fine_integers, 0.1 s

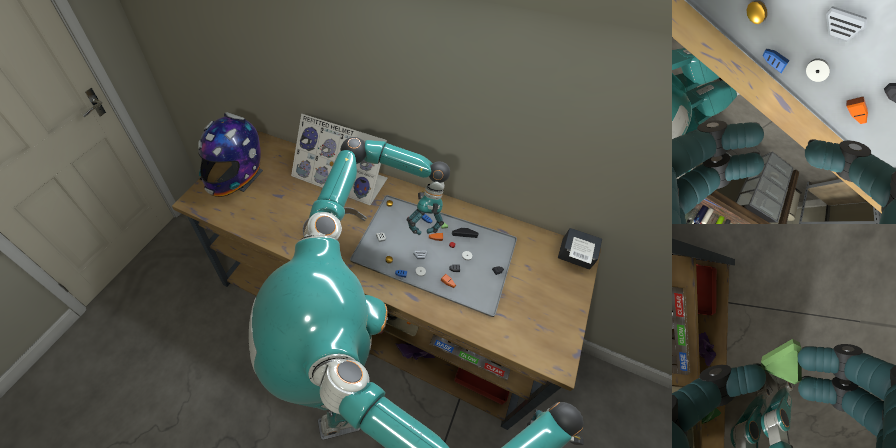R 547 -380 906, 0 0 -100, -42 -91 0, 21, tips 0 -21 129, 12 17 131, -12 17 131. L 402 299 1006, -24 -39 -89, 96 3 -27, 27, tips 0 23 130, 12 -21 130, -12 -21 131. Base. Camera 29 -549 2211, 4 62 -79, 99 -13 -5
54652,-37996,90572,-30648,6829,58,2099,0,-2088,12929,1152,1726,13089,-1151,1715,13072,40187,29924,100626,19997,21901,-7077,2677,0,2271,12951,1152,-2127,13041,-1151,-2104,13067,0,0,0

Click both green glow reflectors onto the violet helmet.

54571,-37908,90660,-30670,6832,52,610,0,-703,12049,1151,514,12473,-1152,705,12623,40053,30003,100639,19974,21884,-7055,2743,0,2338,12942,1151,-2149,13047,-1152,-2124,13011,845,-1074,-693
